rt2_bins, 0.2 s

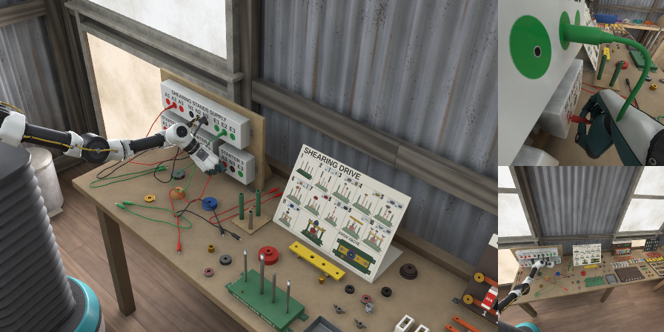R 585 -624 74, 51 -12 -85, -29 -95 -4, 0, tips 14 37 105, 18 58 108, 6 45 63, -10 43 56, -22 42 51. Base. Camera -722 -1573 1271, 68 43 -59, 53 -85 0

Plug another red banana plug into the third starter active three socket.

0 130 128 128 128 128 128 255 128 128 128 128 128 128 128 128 128 128 128 128 128 128 128 128 128 128
